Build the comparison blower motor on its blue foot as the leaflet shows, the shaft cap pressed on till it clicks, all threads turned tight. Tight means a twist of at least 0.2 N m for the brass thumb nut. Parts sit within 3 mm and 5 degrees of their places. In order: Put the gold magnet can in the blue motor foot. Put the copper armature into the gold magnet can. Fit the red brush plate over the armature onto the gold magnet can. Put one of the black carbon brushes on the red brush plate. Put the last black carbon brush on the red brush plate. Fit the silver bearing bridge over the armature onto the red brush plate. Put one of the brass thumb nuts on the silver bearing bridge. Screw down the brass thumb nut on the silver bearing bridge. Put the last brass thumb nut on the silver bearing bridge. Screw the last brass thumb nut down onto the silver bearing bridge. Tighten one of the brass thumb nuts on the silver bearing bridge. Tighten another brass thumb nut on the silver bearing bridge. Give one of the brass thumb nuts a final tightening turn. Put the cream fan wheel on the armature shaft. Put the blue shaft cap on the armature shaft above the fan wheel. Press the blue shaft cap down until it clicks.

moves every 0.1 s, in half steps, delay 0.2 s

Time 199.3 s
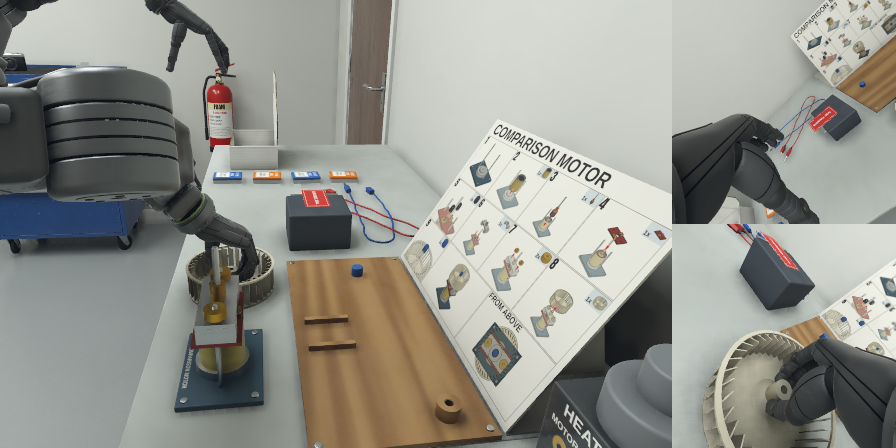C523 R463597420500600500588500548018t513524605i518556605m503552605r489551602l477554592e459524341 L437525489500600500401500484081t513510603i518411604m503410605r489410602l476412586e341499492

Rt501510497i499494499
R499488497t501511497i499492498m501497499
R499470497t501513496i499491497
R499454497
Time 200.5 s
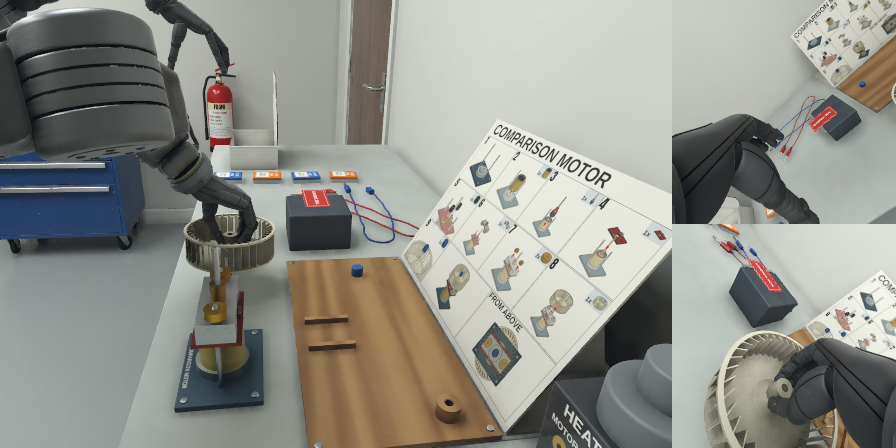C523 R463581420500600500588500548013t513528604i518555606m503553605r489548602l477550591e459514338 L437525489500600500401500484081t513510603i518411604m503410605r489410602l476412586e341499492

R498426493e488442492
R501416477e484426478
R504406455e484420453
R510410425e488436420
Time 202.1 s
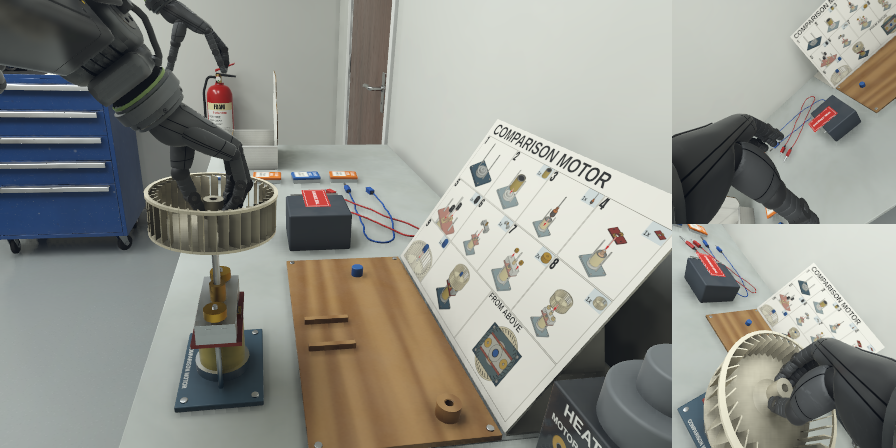C523 R470550372500600501588500548014t513528604i518555606m504553605r489548602l477550591e445493285 L437525489500600500401500484081t513510603i518411604m503410605r489410602l476412586e341499492

hold
hold
hold
R495502496504500495500
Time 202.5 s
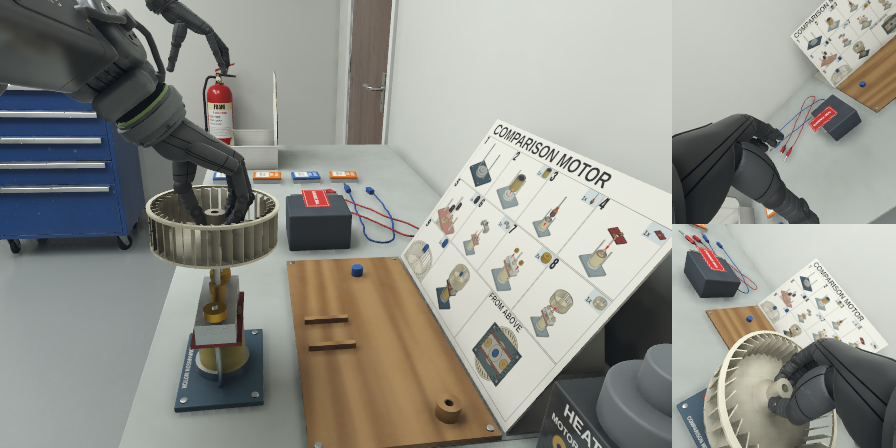C523 R470552371500600500588500548014t512527604i518555606m504553605r489548602l477550591e446495284 L437525489500600500401500484081t513510603i518411604m503410605r489410602l476412586e341499492

R495504496509500492500
R495508496
R495510496
R497512497
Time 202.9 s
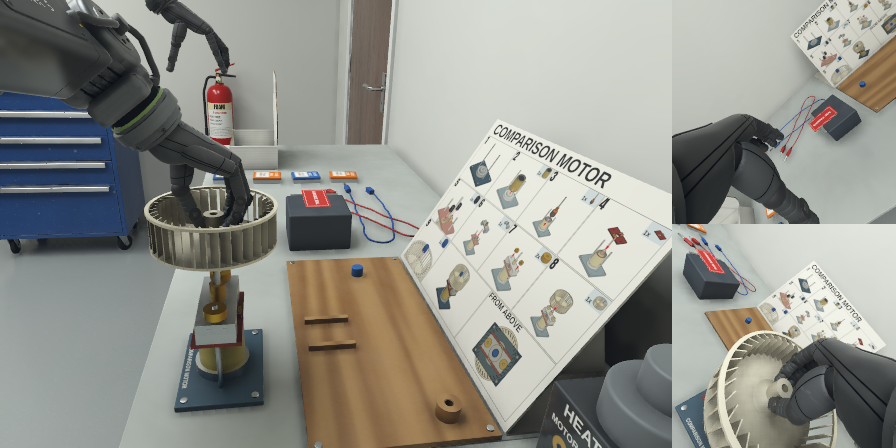C523 R470553371502600502588498548014t512527604i518555606m504553605r489548602l477550591e445496284 L437525489500600500401500484081t513510603i518411604m503410605r489410602l476412586e341499492

R496514499
R498510499
hold
Rt503517494m500493497
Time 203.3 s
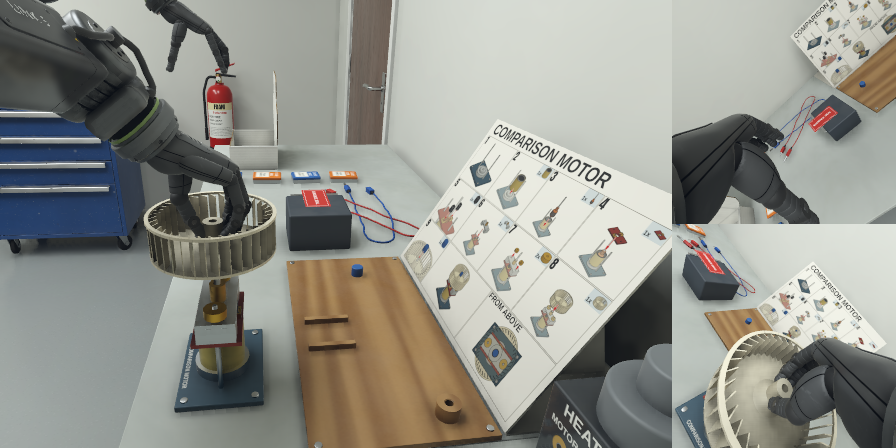C523 R470555371503600504588496548014t512527604i518555606m504553605r489548602l477550591e446498283 L437525489500600500401500484081t513510603i518411604m503410605r489410602l476412586e341499492

hold
hold
R497516497
R499534497
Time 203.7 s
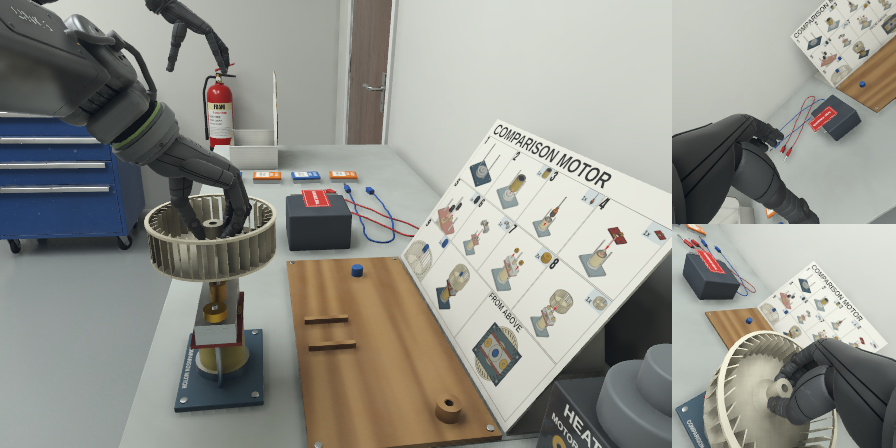C523 R470556371503600504588496548014t513527604i517555606m503552605r489548602l477550591e446498283 L437525489500600500401500484081t513510603i518411604m503410605r489410602l476412586e341499492

R499546497
R499548497
R497540497e511518506
R497530497e507512504
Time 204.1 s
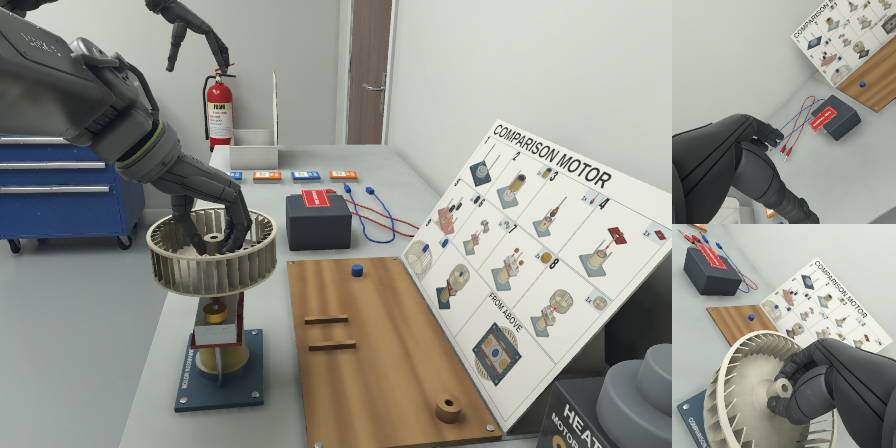C523 R470561371503600504588496548013t513527604i517554605m503552605r489548602l477550591e447500284 L437525489500600500401500484081t513510603i518411604m503410605r489410602l476412586e341499492

R497518497e504504501
hold
Rt500517494i500486495
hold
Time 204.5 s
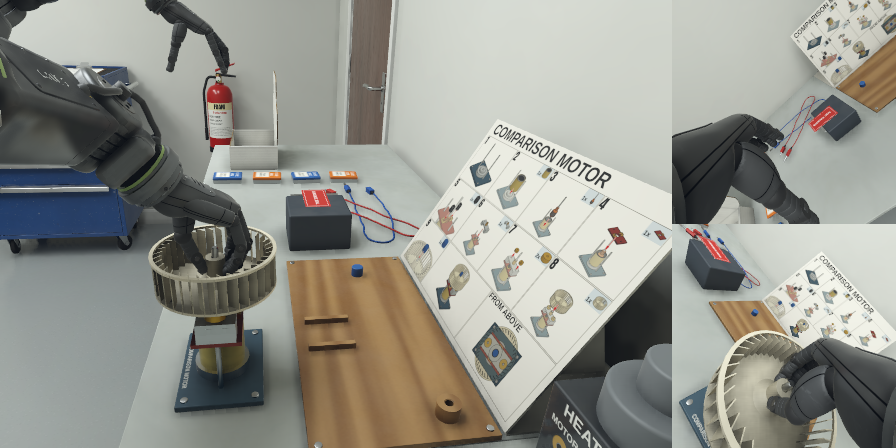C523 R470566371503600504588496548013t513527604i517554605m503552605r489548602l477550591e449503284 L437525489500600500401500484081t513510603i518411604m503410605r489410602l476412586e341499492

hold
Rt501509498i499494498m500497499
Rt501500500i499501500m500499500
Rt501499500i499502500m500501500r500501500l500501500
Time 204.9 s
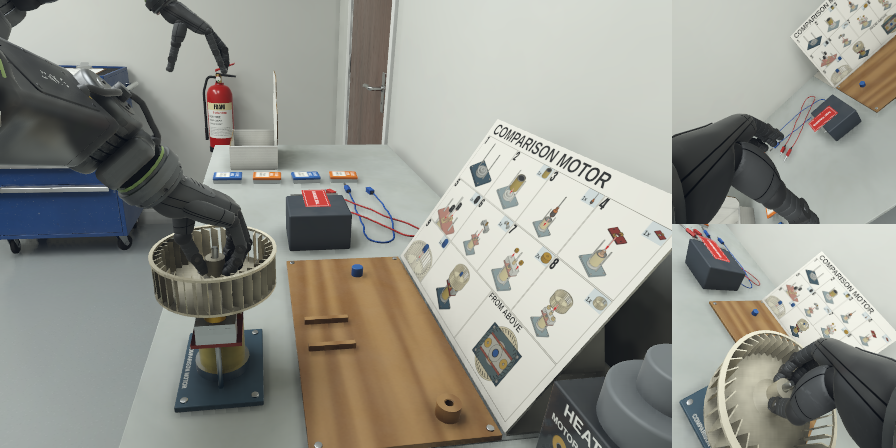C523 R469566371503600504588496548013t512527604i519554605m503552605r489548602l477550591e449503284 L437525489500600500401500484081t513510603i518411604m503410605r489410602l476412586e341499492

Rt501499500i499502500m500502500r500502500l500502500
Rt501498500i500502500m500503500r500503500l500503500
Rt501498500i500502500m500503500r500504500l500504500
Rt500492500i500507500m500507500r500510500l500510500
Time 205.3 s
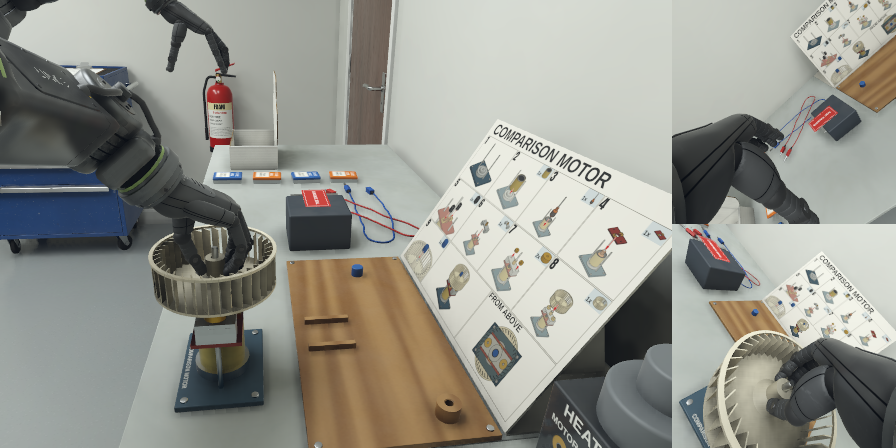C523 R470566371503600504588496548018t513525604i518557605m503554605r489550602l477551592e449503284 L437525489500600500401500484081t513510603i518411604m503410605r489410602l476412586e341499492

Ri500505500r500511500l500510500
Ri500503500l500508500
hold
hold
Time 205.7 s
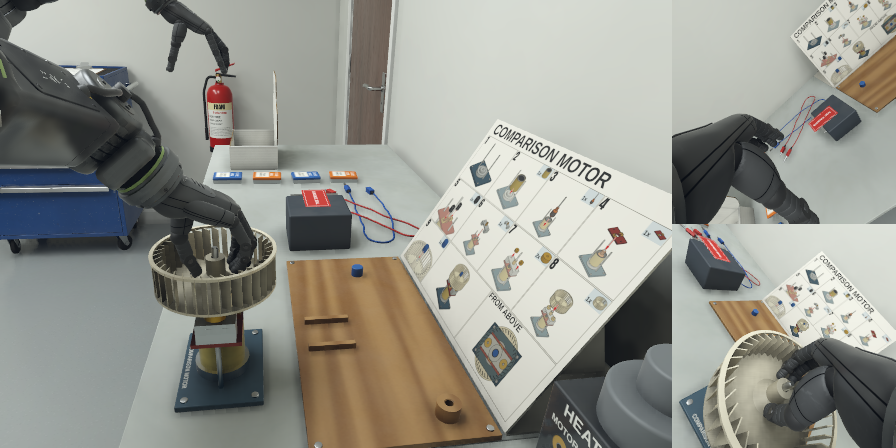C523 R470566371503600504588496548031t513518604i518562605m503560605r489560602l477561592e449503284 L437525489500600500401500484081t513510603i518411604m503410605r489410602l476412586e341499492

hold
R498486499
R498464499
R499438502
R504418506500498500500
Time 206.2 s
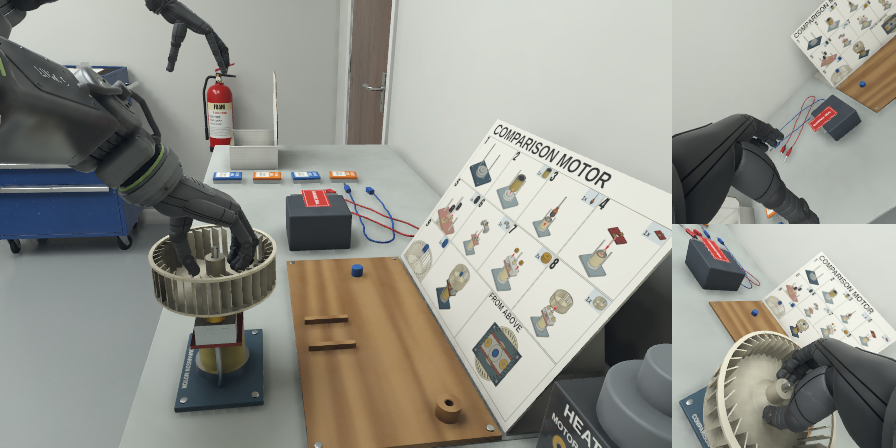C523 R470565371503600504588496548032t513517604i518562605m503561605r489562602l477563592e449503284 L437525489500600500401500484081t513510603i518411604m503410605r489410602l476412586e341499492

R519424525500496500500
R539450553499494502500e514470549
R559484578499492502500e533486580
R571510593e540498595
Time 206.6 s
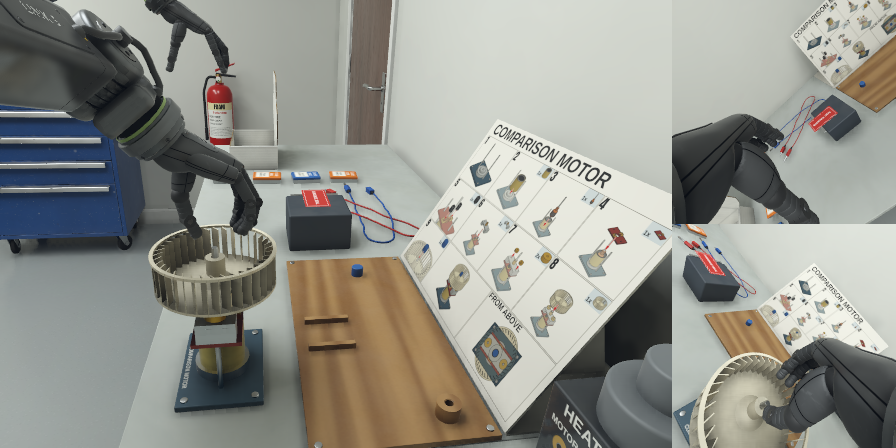C523 R471554373503600504587496549032t513517604i518562605m503561605r489562602l477563592e447498284 L436525489500600500401500484081t513510603i518411604m503410605r489410602l476412586e341499492

R575524600500494500500
R575532600500494500500
R573532600500492500500
R573534598
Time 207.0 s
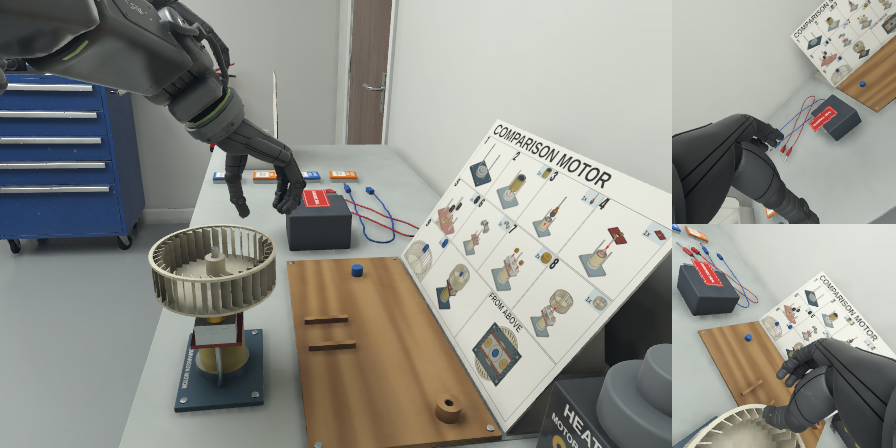C523 R481554387501600503585498552032t513517604i518562605m503561605r489562602l477563592e452496298 L437525489500600500401500484081t513510603i518411604m503410605r489410602l476412586e341499492

R573534598501494498500
R575534600499494497500
R575534600499494497500
R575534600501494498500e501556625
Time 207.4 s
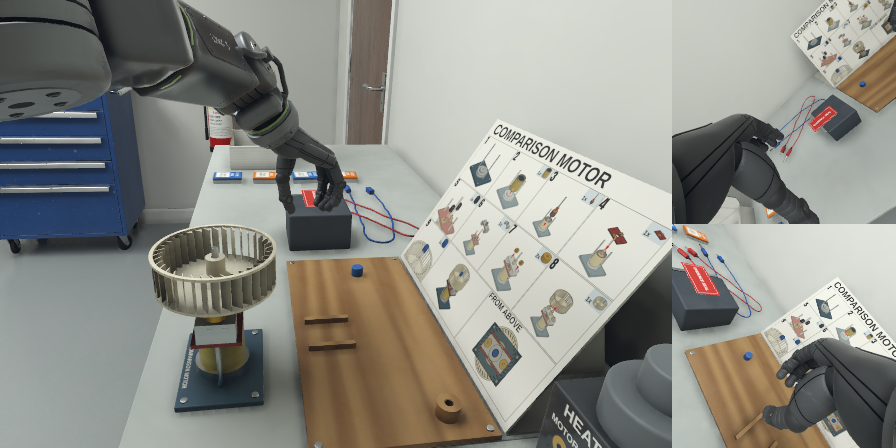C523 R495560405500600502583499556032t513517604i518562605m503561605r489562602l477563592e458502316 L437525489500600500401500484081t513510603i518411604m503410605r489410602l476412586e341499492

R570544595501494498500
R566556589501492498500e485594628
R554576572501492498500e479612615
R540596551499494497500e470618598
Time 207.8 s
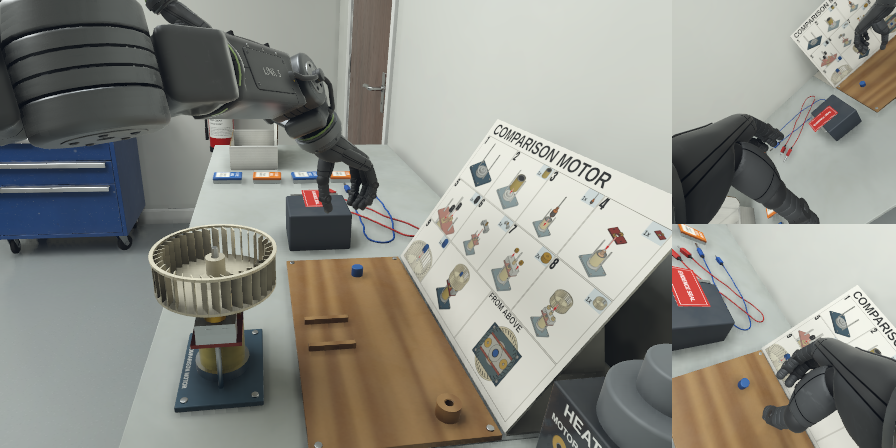C523 R508566422499600501581500559032t513517604i518562605m503561605r489562602l477563592e459511336 L437525489500600500401500484081t513510603i518411604m503410605r489410602l476412586e341499492

R524600529499496497500
R511588512498496499500
R501564503
hold
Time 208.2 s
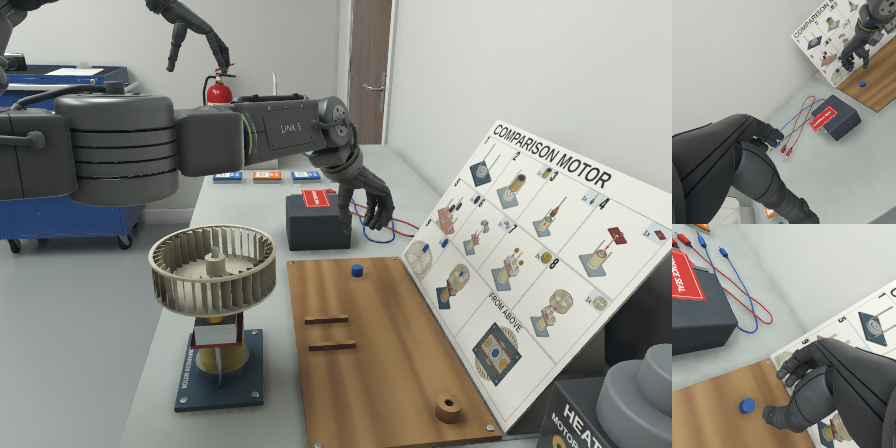C523 R515580431499600500579500562032t513517604i518562605m503561605r489562602l477563592e455528352 L437525489500600500401500484081t513510603i518411604m503410605r489410602l476412586e341499492

R497514497501500498500
R497504497
hold
hold
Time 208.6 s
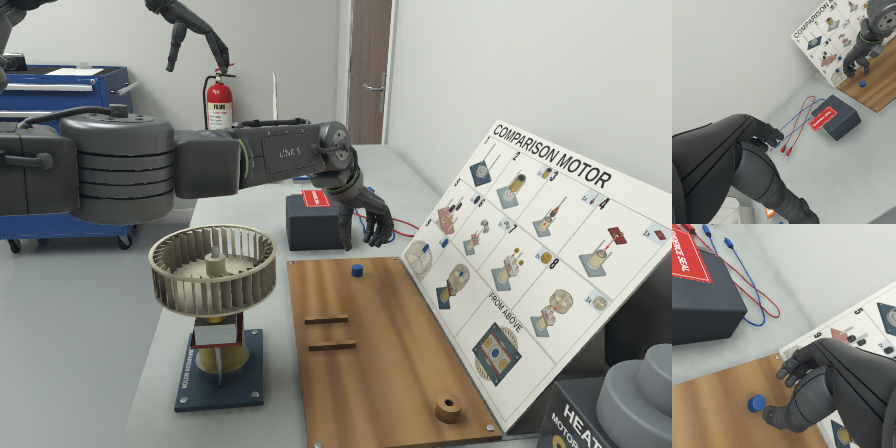C523 R515587431499600500578501563032t513517604i518562605m503561605r489562602l477563592e453533356 L437525489500600500401500484081t513510603i518411604m503410605r489410602l476412586e341499492

R497518495
R497538495
R497554495
R497556497
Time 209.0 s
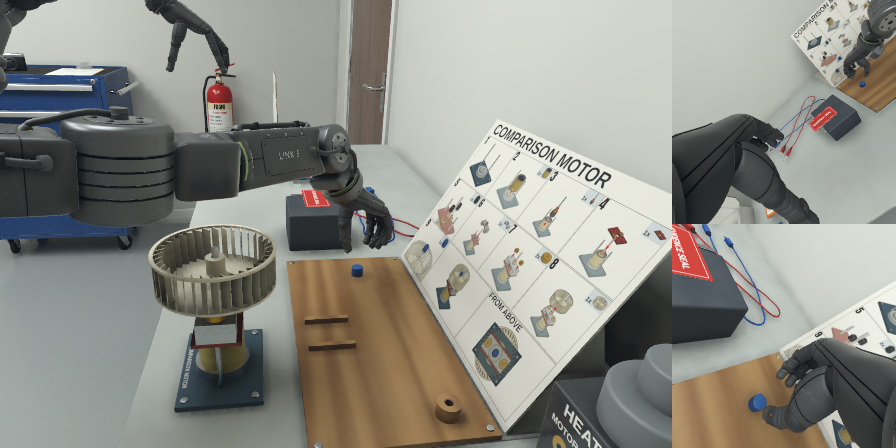C523 R515588431500600500578500563032t513517604i518562605m503561605r489562602l477563592e453534355 L437525489500600500401500484081t513510603i518411604m503410605r489410602l476412586e341499492

R497546497
R497534497
R497520497
hold
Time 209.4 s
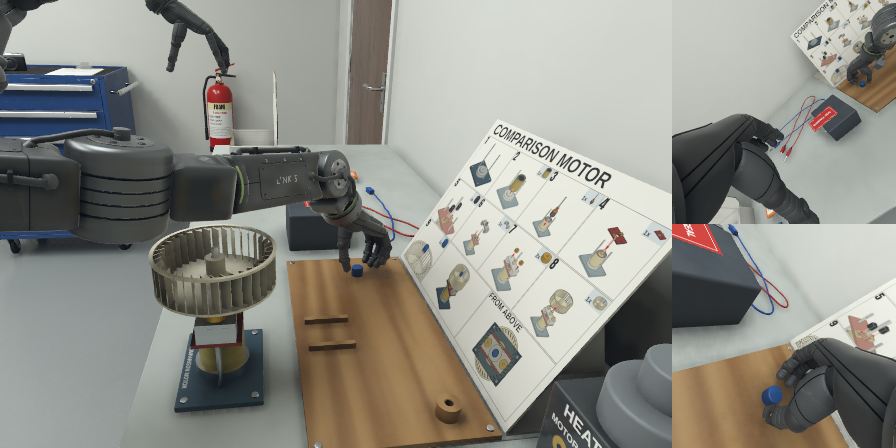C523 R515597431500600500578500563032t513517604i518562605m503561605r489562602l477563592e451539358 L437525489500600500401500484081t513510603i518411604m503410605r489410602l476412586e341499492

hold
hold
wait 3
R496494494
hold
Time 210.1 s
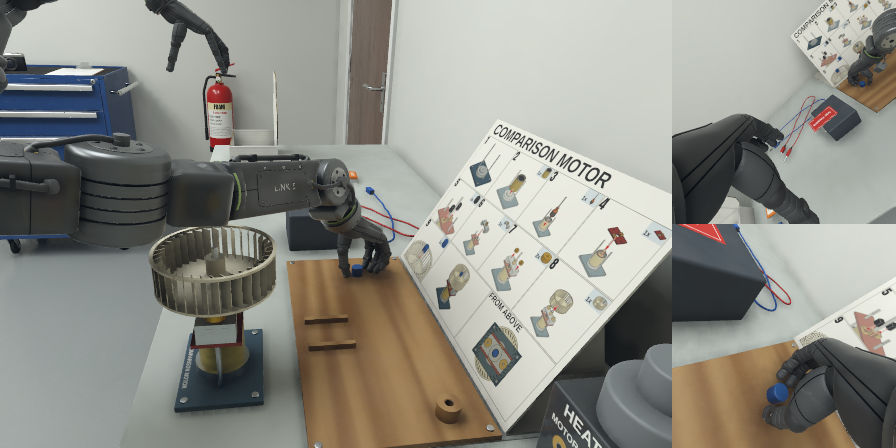C523 R515599431500600500578500563032t513517604i518562605m503561605r489562602l477563592e450541359 L437525489500600500401500484081t513510603i518411604m503410605r489410602l476412586e341499492

hold
hold
hold
Rt500505500i500495500m500495500r500496500l500495500
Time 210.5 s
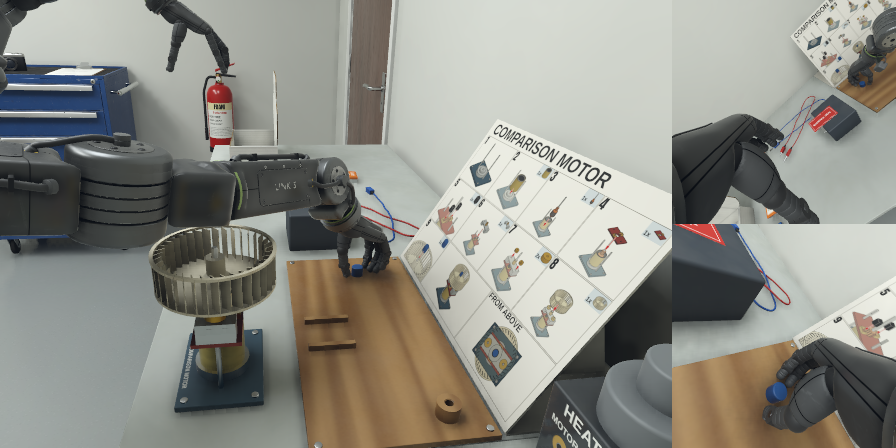C523 R515599431500600500578500563032t513517604i518562605m503561605r489562602l477563592e451540358 L437525489500600500401500484081t513510603i518411604m503410605r489410602l476412586e341499492

hold
Rt500505500i500494500m500495500r500496500l500495500
Rt500504500i500494500m500495500r500496500l500495500
Rt500504500i500494500m500495500r500496500l500495500
Rt500504500i500494500m500495500r500496500l500495500
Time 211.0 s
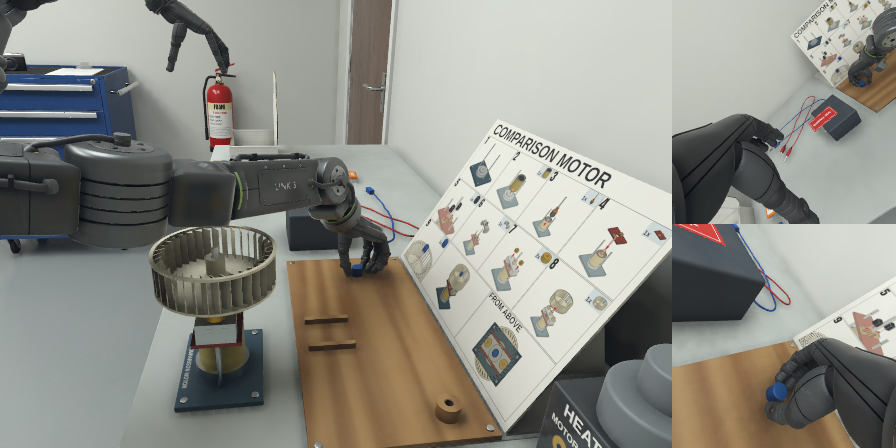C523 R515599431500600500578500563022t513522604i518556606m503556605r489558602l476558592e451540358 L437525489500600500401500484081t513510603i518411604m503410605r489410602l476412586e341499492

Rt500504500i500494500m500495500r500496500l500495500
Rt500499500i500499500m500495500r500496500l500495500
Rt500501500i499498499m500499500r500495500l501494500
Rt500508498i499495498m501499499r500492500l501495500
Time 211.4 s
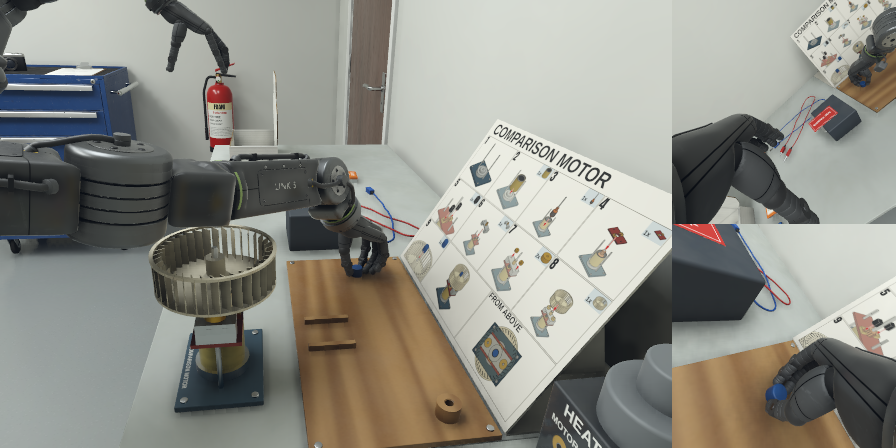C523 R515599431500600500578500563015t513524605i518551606m503551606r489553602l476552592e451540358 L437525489500600500401500484081t513510603i518411604m503410605r489410602l476412586e341499492

Rt501514496i499492498
Ri500493498m500498499
R497488497m500497499l500499500
R497468497i500492497m500496498
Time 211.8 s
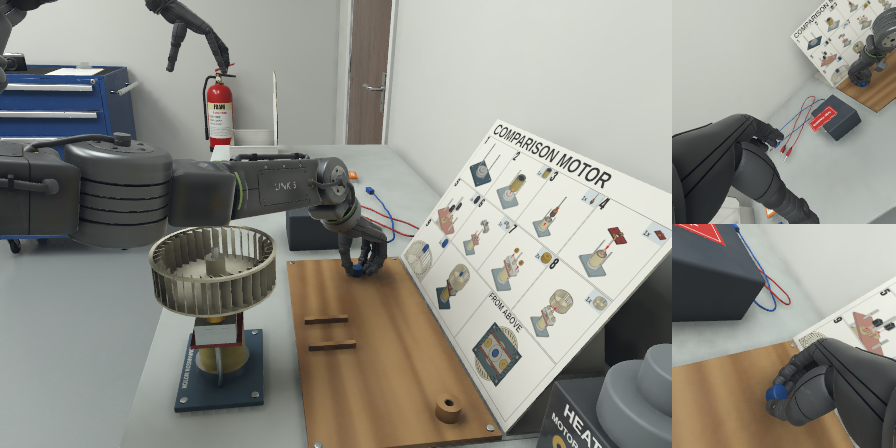C523 R515599431500600500578500563013t513525604i518551606m504551606r489545602l477546592e451540358 L437525489500600500401500484081t513510603i518411604m503410605r489410602l476412586e341499492

R496440494
R494414492m500495498
R485396480t501511497
R472390463t502513496i499491497
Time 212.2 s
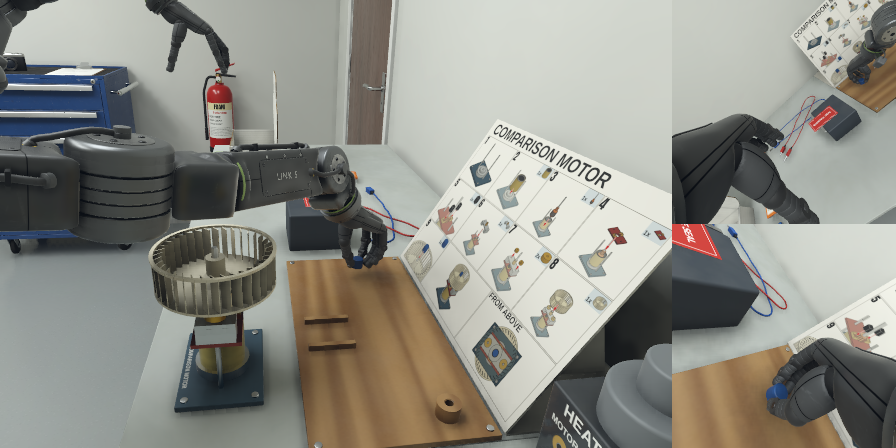C523 R515593431500600500578500563012t513526604i519551606m503551605r489545602l477546592e452538356 L437525489500600500401500484081t513510603i518411604m503410605r489410602l476412586e341499492

R456396441t502515496
R441408422
R433422409i499490497
R427434402m501495498
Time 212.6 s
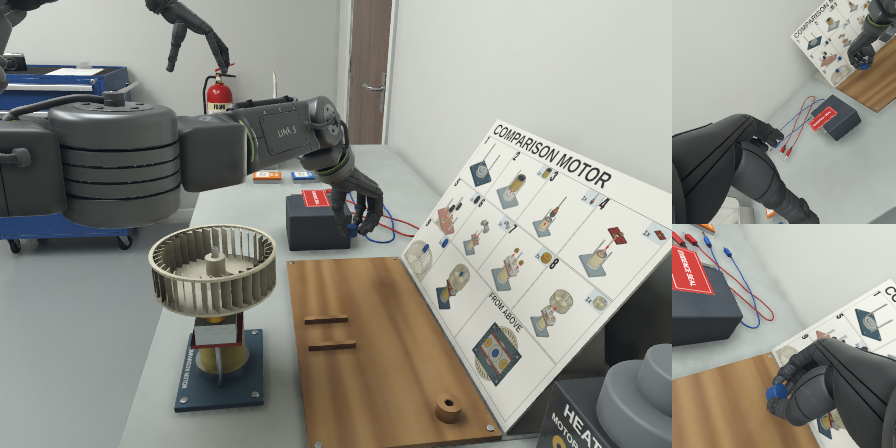C523 R510576425500600500578500562012t513526604i519551606m503550605r489544602l477546592e458529344 L437525489500600500401500484081t513510603i518411604m503410605r489410602l476412586e341499492

R424442399
R422444399e498456386
R424444397e489452391
R424446397e482458393
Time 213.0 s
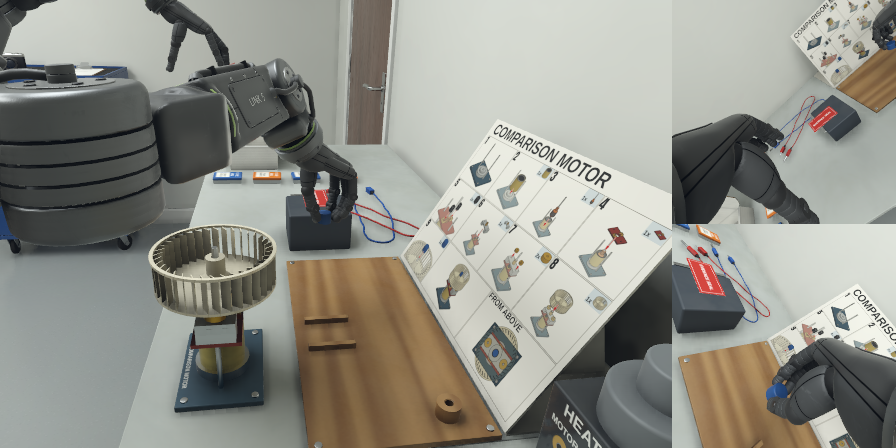C523 R499565410501600501578499562012t513526604i519551606m503550605r489544602l477546592e462522323 L437525489500600500401500484081t513510603i518411604m503410605r489410602l476412586e341499492

R422446397e475464395
R422446397e470470398
R424444397e463464402
R424444399e452448402
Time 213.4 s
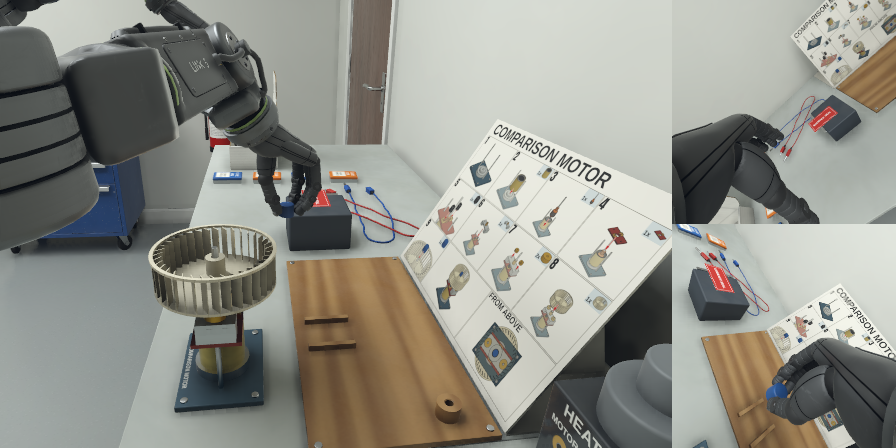C523 R486556393501600501578499562012t513526604i519551606m503550605r489544602l477546592e459515305 L437525489500600500401500484081t513510603i518411604m503410605r489410602l476412586e341500492

R428464405e448452409
R433494415e451472419
R450526435
R471546461
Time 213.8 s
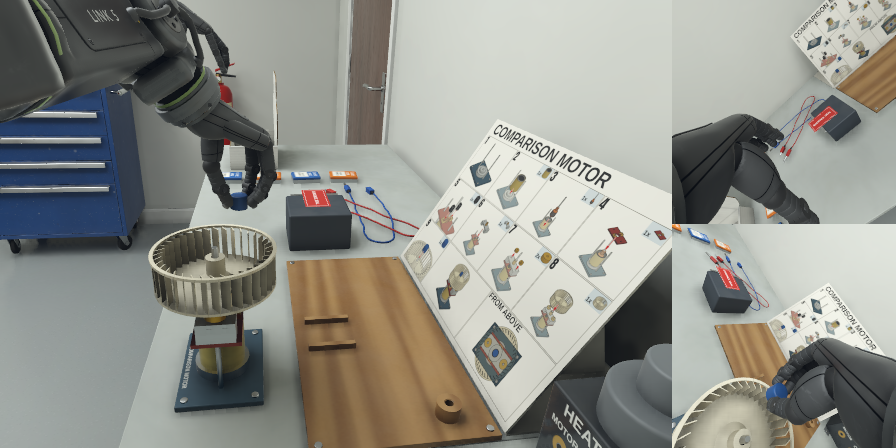C523 R474548377501600501578499562012t513526604i519551606m503550605r489544602l477546592e452507288 L437525489500600500401500484081t513510603i518411604m503410605r489410602l476412586e341499492

R487544481
R496530494
hold
hold
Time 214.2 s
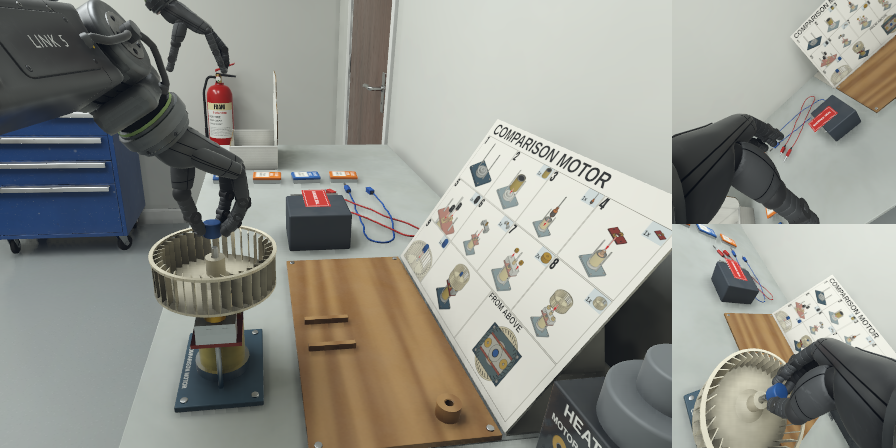C523 R470554371500600500578500563012t513526604i519551606m503550605r489544602l477546592e448509280 L437525489500600500401500484081t513510603i518411604m503410605r489410602l476412586e341500492

Rt503514495
hold
hold
R499498497
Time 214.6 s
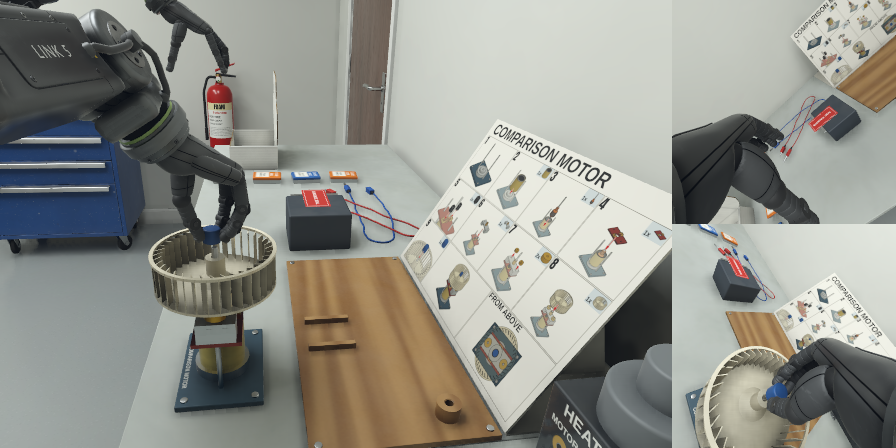C523 R469555371500600500578500563012t513526604i519551606m503550605r489544602l477546592e448510280 L437525489500600500401500484081t513510603i518411604m503410605r489410602l476412586e341500492

R499498497
R501498498
R501500498
hold
hold
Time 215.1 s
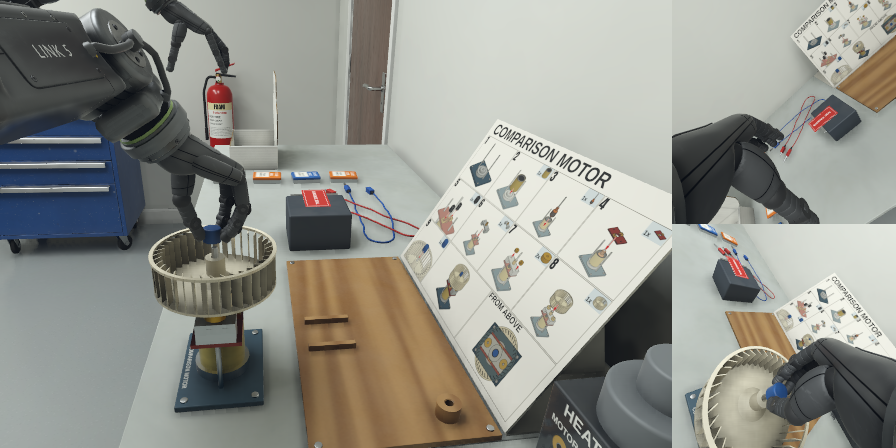C523 R470555371500600500578500563012t514526604i519551606m503550605r489544602l477546592e448510280 L437525489500600500401500484081t513510603i518411604m503410605r489410602l476412586e341500492

hold
R497502497503500499500
R496504499505500497500
R497508497
R497510497
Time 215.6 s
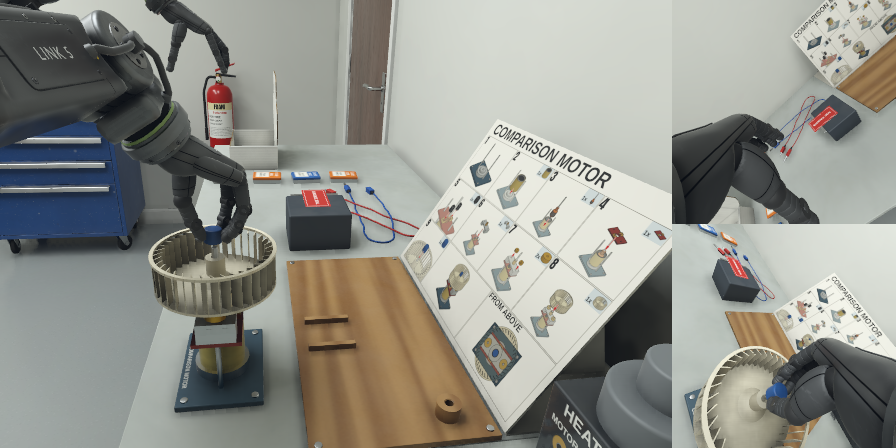C523 R470556371500600501578500563012t514526604i519551606m503550605r489544602l477546592e448510280 L437525489500600500401500484081t513510603i518411604m503410605r489410602l476412586e341500492

R499512497
R498514499
hold
hold
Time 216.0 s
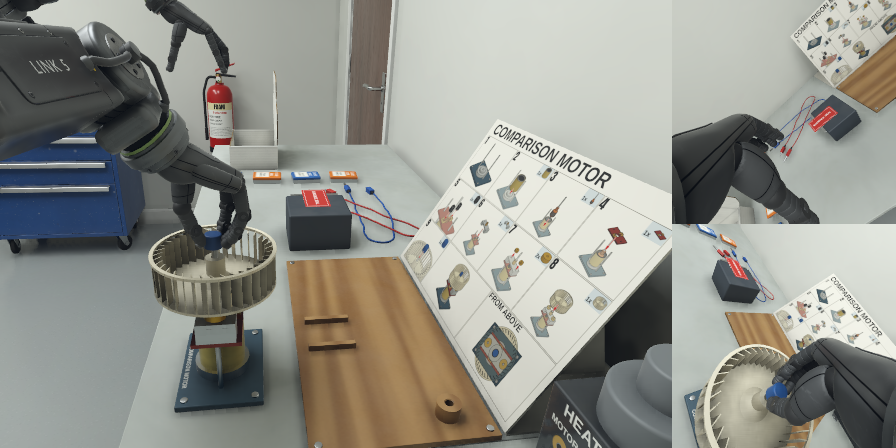C523 R470558371501600502578498563012t514526604i519551606m503550605r489544602l477546592e448511279 L437525489500600500401500484081t513510603i518411604m503410605r489410602l476412586e341500492

hold
hold
R499500497501500498500
R499500497503500497500
R497502497
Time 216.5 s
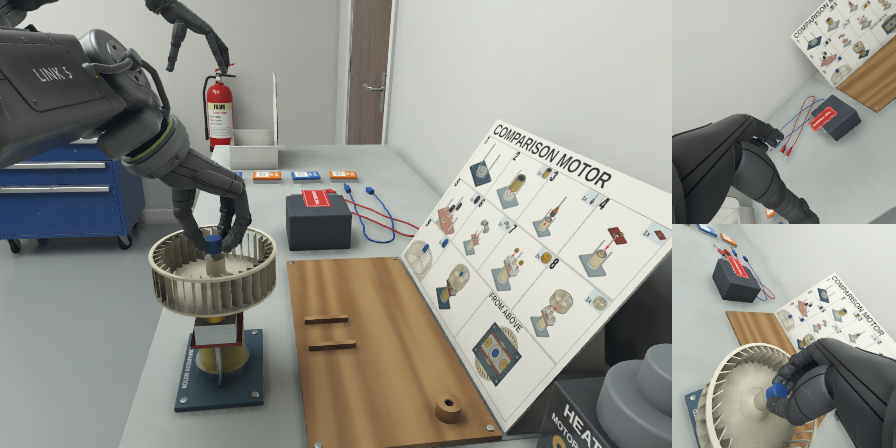C523 R470559371501600502578498563012t514526604i519551606m503550605r489544602l477546592e448512279 L437525489500600500401500484081t513510603i518411604m503410605r489410602l476412586e341500492

R497504497t502513496i498489496
R497506497
R499508497
hold
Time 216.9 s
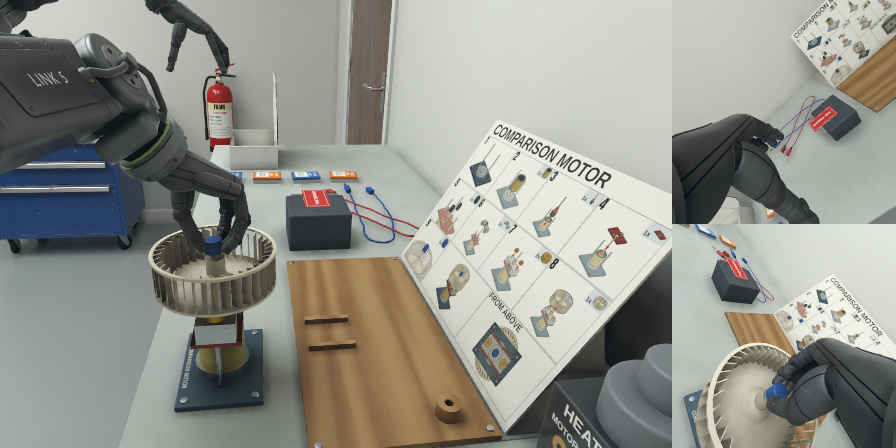C523 R470559371502600503578496563012t514526604i518551606m503550605r489544602l477546592e448512279 L437525489500600500401500484081t513510603i518411604m503410605r489410602l476412586e341500492

hold
hold
hold
hold
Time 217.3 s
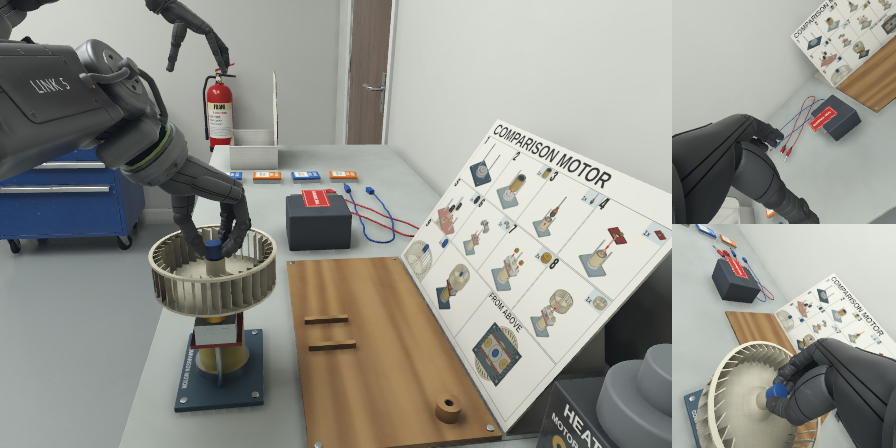C523 R470560371502600503578496563012t514526604i518551606m503550605r489544602l477546592e448513279 L437525489500600500401500484081t513510603i518411604m503410605r489410602l476412586e341500492

Rt500507498i500494498m500497499
Rt499500500i500499500m500499500
Rt500499500i500501500m500501500r500501500l500501500
Rt500499500i500502500m500502500r500502500l500502500
Rt501499500i500502500m500503500r500503500l500503500
Rt500498500i500503500m500503500r500504500l500504500
Rt500494500i499507499m500507500r500509500l500510500
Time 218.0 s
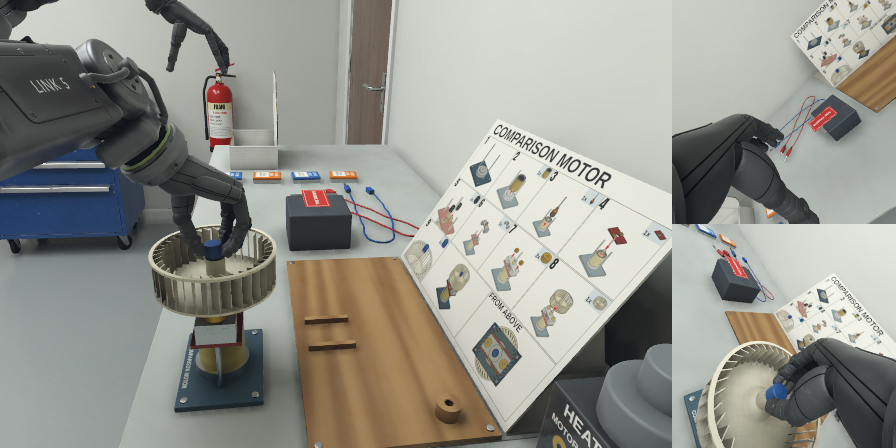C523 R470560371502600503578496562015t514524604i518553606m503551605r489545602l477546592e448513279 L437525489500600500401500484081t513510603i518411604m503410605r489410602l476412586e341500492

Rt499496500i499505499r500510500l500510500
Rt499498500m500504500r500509500l500508500
Rl500505500
R499494497498500499500l500503500
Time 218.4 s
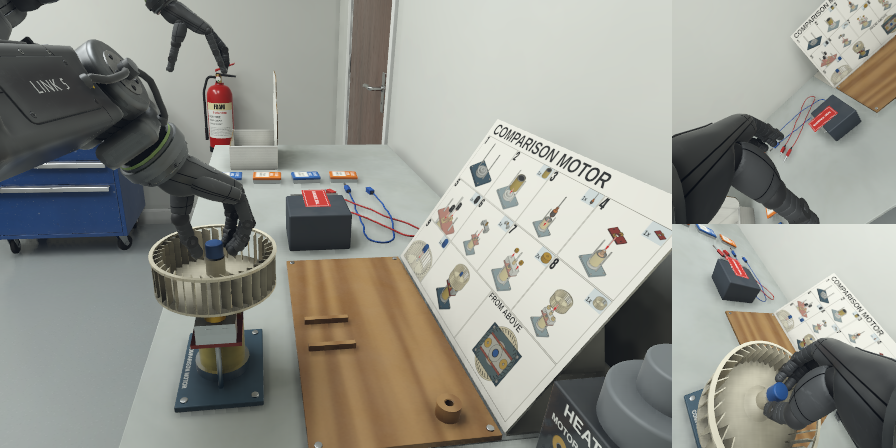C523 R470560371502600503578496563025t514520605i517558605m503558605r489553602l477555592e448513279 L437525489500600500401500484081t513510603i518411604m503410605r489410602l476412586e341500492

R501484498495500503500
R501476498
R500474494496500505500
R498480493497500503500
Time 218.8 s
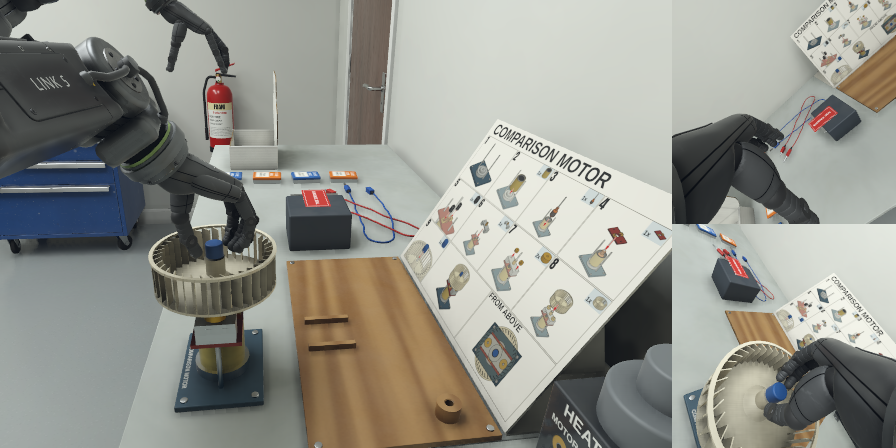C523 R470559371502600502578497562026t513520605i517559605m503559605r489558602l477560592e448513279 L437525489500600500401500484081t513510603i518411604m503410605r489410602l476412586e341500492

R498486493
hold
R499498497
hold
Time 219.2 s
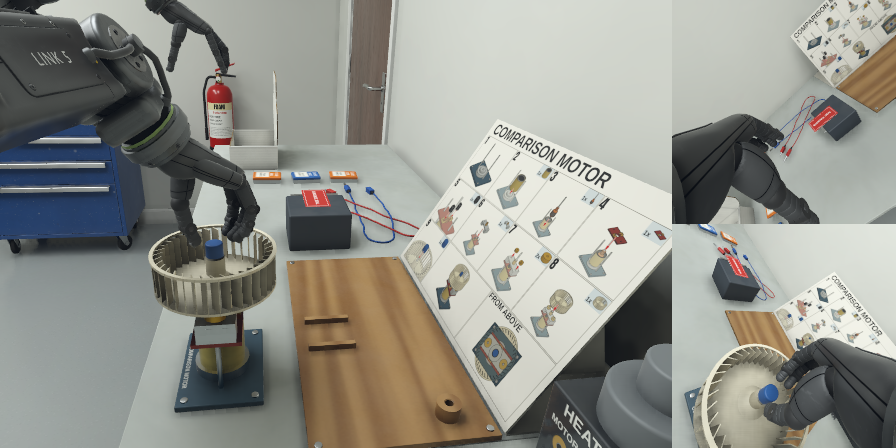C523 R470556370500600500578500563026t513520605i517559605m503559605r489558602l477560592e448510279 L437525489500600500401500484081t513510603i518411604m503410605r489410602l476412586e341500492

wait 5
R499500497t500505500i500495500m500495500r500496500l500495500
hold
Rt500505500m500495500r500496500l500495500
Rt500504500i500495500m500494500r500496500l500495500
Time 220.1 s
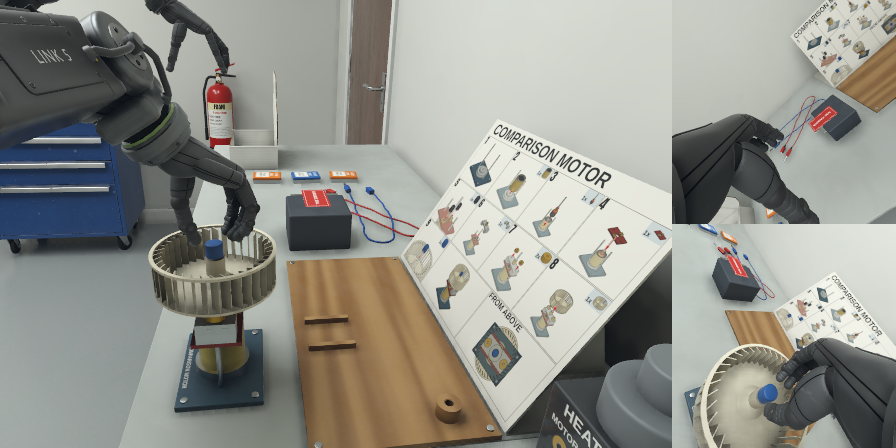C523 R470556370500600500578500563025t513521605i517558605m503558605r489558602l477560592e448510279 L437525489500600500401500484081t513510603i518411604m503410605r489410602l476412586e341500492

Rt500504500i500495500m500494500r500496500l500495500
Rt500504500i500495500m500494500r500496500l500495500
Rt499505500i500495500m500494500r500496500l500495500
Rt499505500i500495500m500494500r500496500l500495500
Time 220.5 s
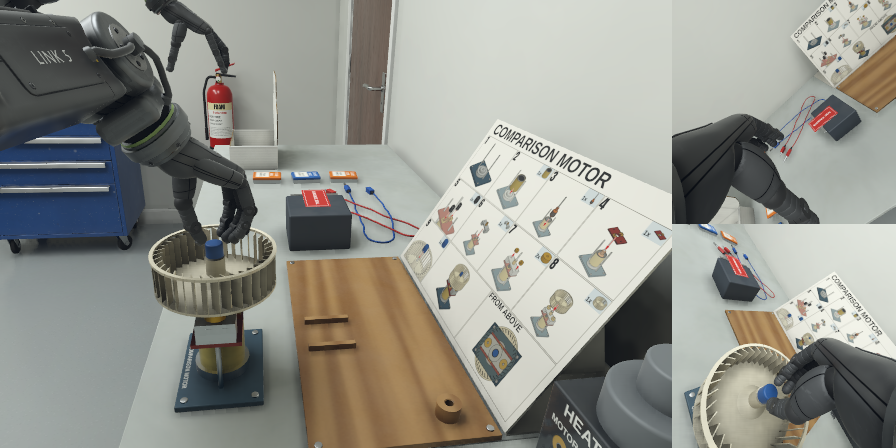C523 R470556370500600500578500563012t513526605i517552605m503550606r489552602l477553592e448510279 L437525489500600500401500484081t513510603i518411604m503410605r489410602l476412586e341500492

Rt500505500i500495500m500495500r500496500l500494500
Rt500505500i500494500r500496500
R498502499t500505500r500495500
R498504499t501512495i500493497m501496498r500496500
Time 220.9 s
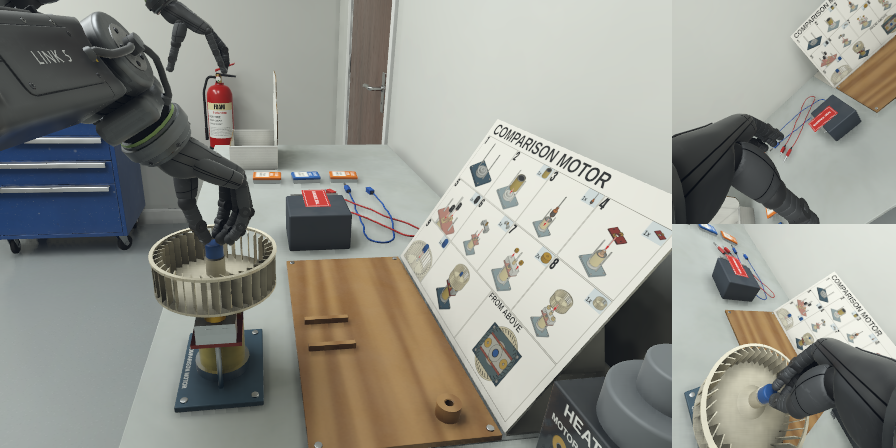C523 R470556370500600500578500563000t512532605i517546606m503543606r489548602l476547592e448510279 L437525489500600500401500484081t513510603i518411604m503410605r489410602l476412586e341500492

R499508497t503526487i499485493m501493496
R497510497t504528484i499484492m501492495
R497512497t504523488i499485493m500494496
R497514497t503513494i500491496m500496498
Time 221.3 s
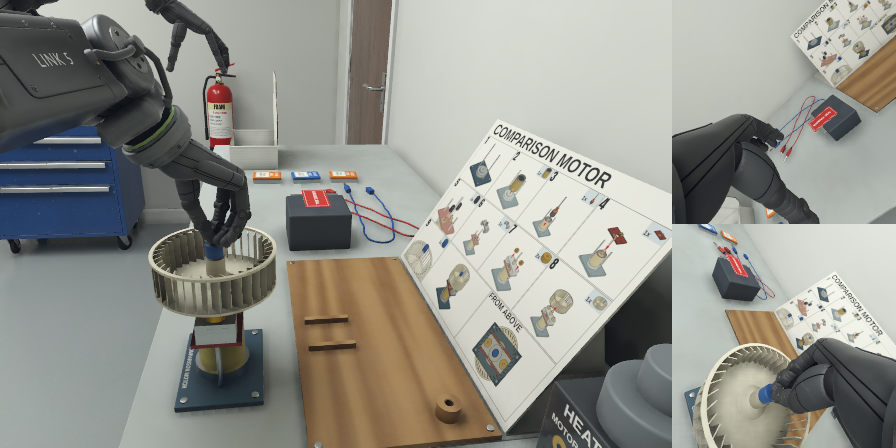C523 R470557371500600500578500563000t512538604i518543605m504541605r489543602l476544592e448511280 L437525489500600500401500484081t513510603i518411604m503410605r489410602l476412586e341500492

R499518497t502503499i501496499m500499500
R499520496t501499500i501498500m500500501
R499522496i500499500
R497526495t503517491i499491496m500495497
